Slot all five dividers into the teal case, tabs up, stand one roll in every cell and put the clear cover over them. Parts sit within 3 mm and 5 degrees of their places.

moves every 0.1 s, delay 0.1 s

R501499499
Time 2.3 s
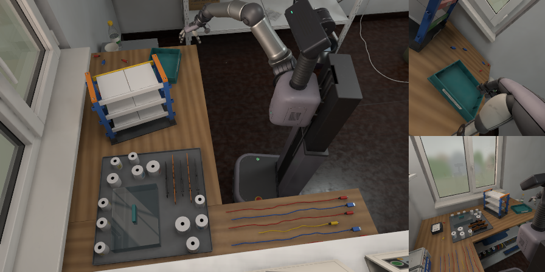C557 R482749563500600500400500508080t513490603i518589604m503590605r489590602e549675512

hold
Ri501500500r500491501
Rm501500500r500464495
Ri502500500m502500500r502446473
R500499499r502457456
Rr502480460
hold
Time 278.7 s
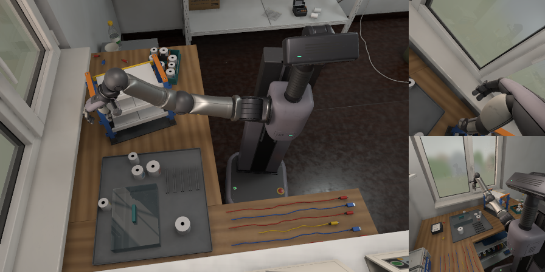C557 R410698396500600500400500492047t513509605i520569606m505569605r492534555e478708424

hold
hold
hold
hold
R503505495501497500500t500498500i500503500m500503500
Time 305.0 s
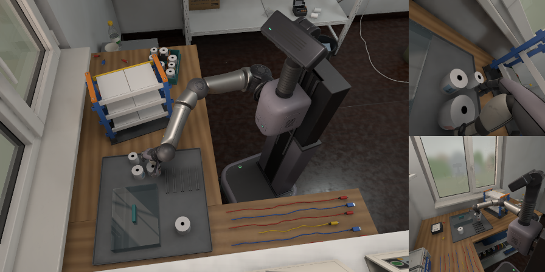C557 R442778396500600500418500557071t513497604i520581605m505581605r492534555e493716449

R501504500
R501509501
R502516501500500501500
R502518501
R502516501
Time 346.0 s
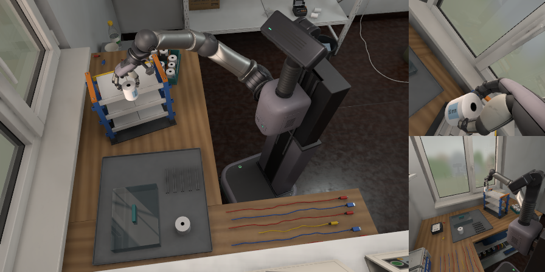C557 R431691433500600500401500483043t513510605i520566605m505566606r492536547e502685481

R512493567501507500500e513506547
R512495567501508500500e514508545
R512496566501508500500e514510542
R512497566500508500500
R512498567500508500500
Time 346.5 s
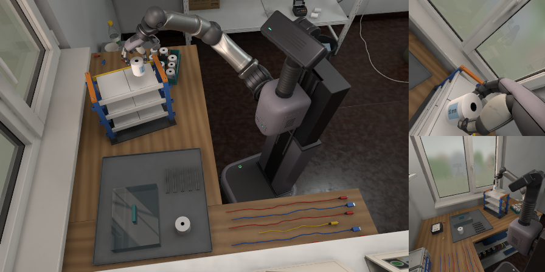C557 R435688462500600500400500494043t513510605i520566605m505566606r492536547e507688501

R512499567500508500500
R512499567500509500500
R512499566500509499500
R511499566501509499500
R511499567501509500500
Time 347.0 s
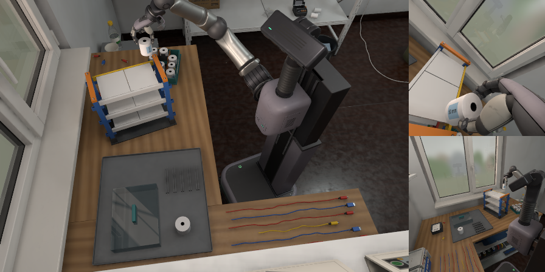C557 R440688490500600499400500506043t513510605i520566605m505566606r492536547e514693516

R511499567501509500500e511513517
R512500567500510500500
R512501567500510500500
R511502566500510500500
R511503566501510500500
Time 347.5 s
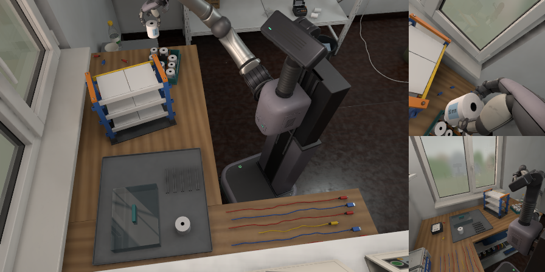C557 R444688519500600499402500520043t513510605i520566605m505566606r492536547e519697523

R511505566501511500500
R512508566501511500500
R511511565501511500500
R511514565501511500500
R511519563501512500500
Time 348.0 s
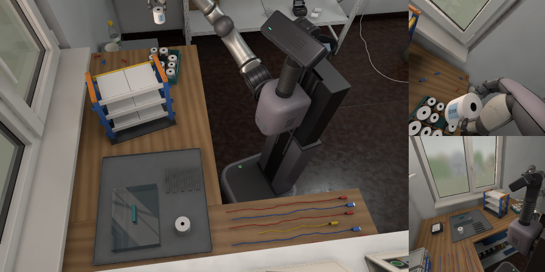C557 R448691547500600500406500534043t513510605i520566605m505566606r492536547e522699526

R511525561501512500500
R510531558500512500500
R509538553500513500500
R507545546501514500500
R506553539501514500500e505539516
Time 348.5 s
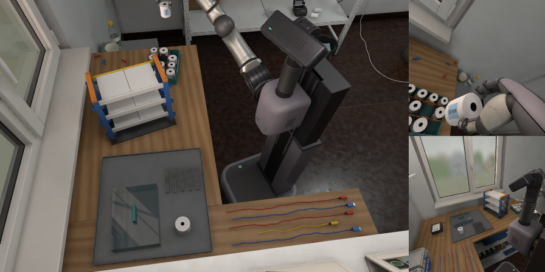C557 R452702573500600499413501550043t513510605i520566605m505566606r492536547e523700527

R505558531501514500500
R505562523501515500500
R505564516500516500500
R504566509500517500500
R502567505500517500500
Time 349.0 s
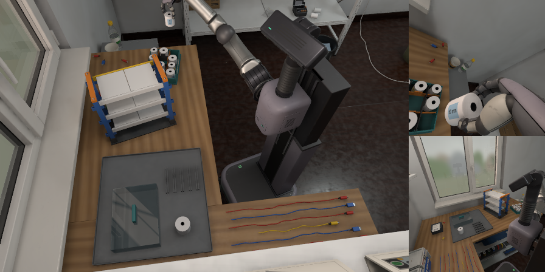C557 R454727587500600500426500567043t513510605i520566605m505566606r492536547e527718535

R501567501500517501500
R501567500500515501500
R501567499500511500500
R501562499500507500500e514517503
R501554498
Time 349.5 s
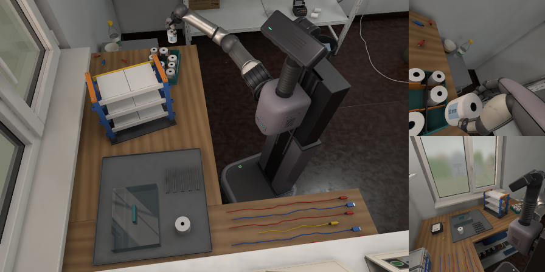C557 R455756588500600500443500582043t513510605i520566605m505566606r492536547e533734538

R501541498
R501527498
R501515499
hold
hold
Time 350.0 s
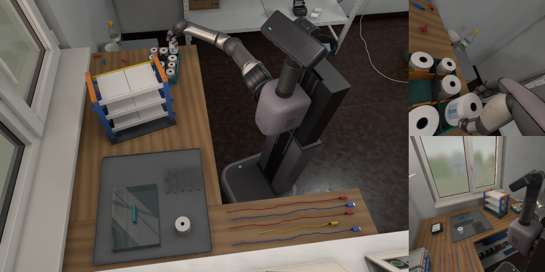C557 R455773588500600500446500584043t513510605i520566605m505566606r492536547e537738539

hold
R500499499
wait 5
R500499498t500518497i500492499m500490497
hold
hold
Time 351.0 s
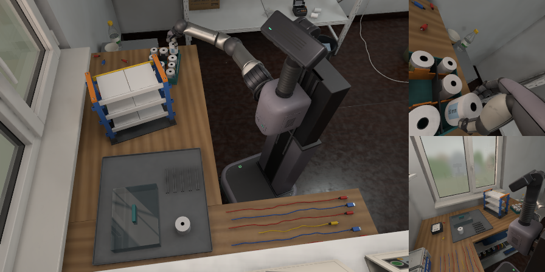C557 R455774588500600500446500584043t513510605i520566605m505566606r492536547e537738539

hold
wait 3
R501500499
R501502499
R501504499
R500505498
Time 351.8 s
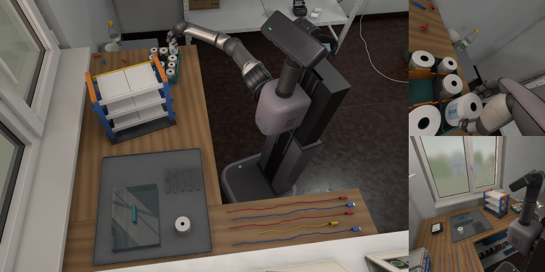C557 R455774588500600500446500584043t512510604i521566605m505566605r492536547e537738539

R500506499
R500506499
R501506499
R501506499
R501506499t502519497
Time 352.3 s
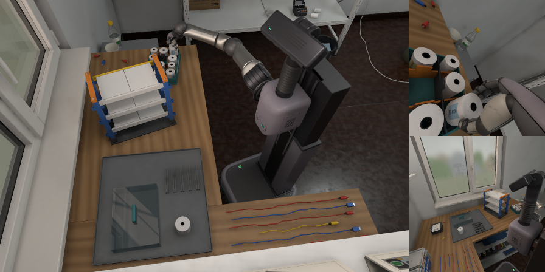C557 R454777588500600500446500584043t512510604i521566605m505566605r492536547e537738539

R500506499
R500506499
R500506499
R500506499
R501506499
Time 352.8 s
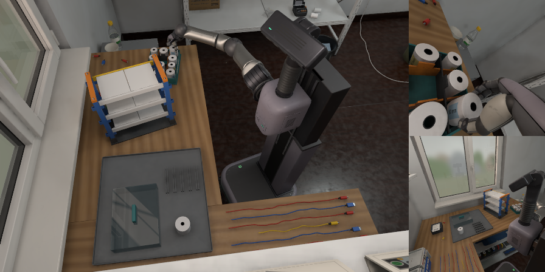C557 R454780588500600500446500584043t513510604i521566605m505566605r492536547e537738539

R501506498
R501506498
R500506499
R500506499
R500506499
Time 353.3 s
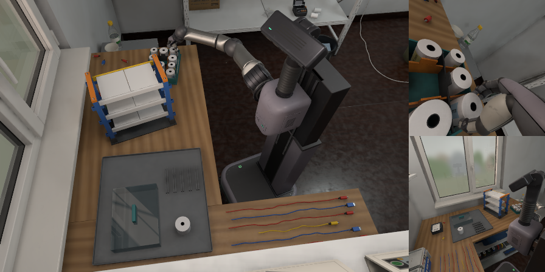C557 R455783588500600500446500584043t513510604i521566605m505566605r492536547e537739539

hold
hold
hold
Rt501516498m499492498
R501498499t501507500i499497500m500497500
Rt500499500i500501500m500501500
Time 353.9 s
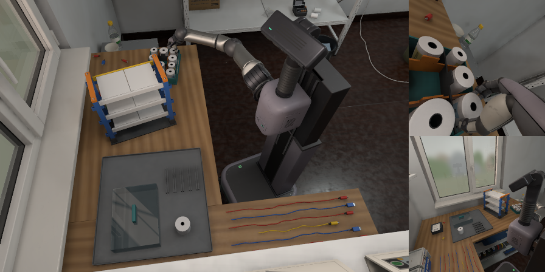C557 R454785588500600500446500584044t513510604i521566605m505566605r492536547e537739538

Rt500498500i500502500m500502500
Rt500497500i500503500m500503500
Rt500497500i500504500m500504500
Rt500491500i500511500m500510500r500499503
R500497499t500491500i500512500m500512500r500499504
R500489499i499509500r500499504
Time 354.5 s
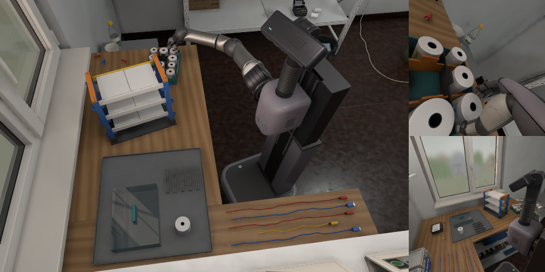C557 R455785588500600500446500584060t513502605i521575606m505575606r492535549e537739539

R500477499r500499505
R500460498r500499504
R500445498500499500500
R500436497500493500500r500500502
R501433495500486500500
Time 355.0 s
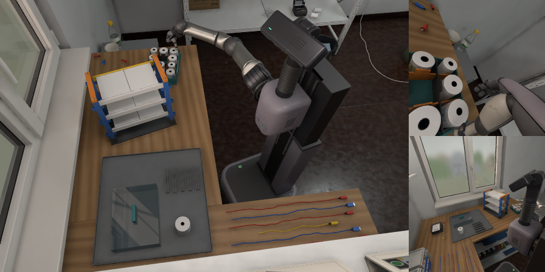C557 R454771588500600500445500584072t513497605i520581606m505581606r492534555e537737539

R502433490500480500500
R502434483500477500500
R502436475500477500500
R503438468501477500500
R504442461501479500500
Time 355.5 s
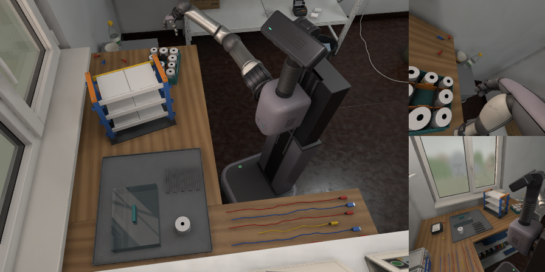C557 R455744582500600499423500564072t513497605i520581606m505581606r492534556e535732539

R505447455500480499500
R505451450500481499500
R505455446500482500500
R505459443500483500500
R505463441500483500500
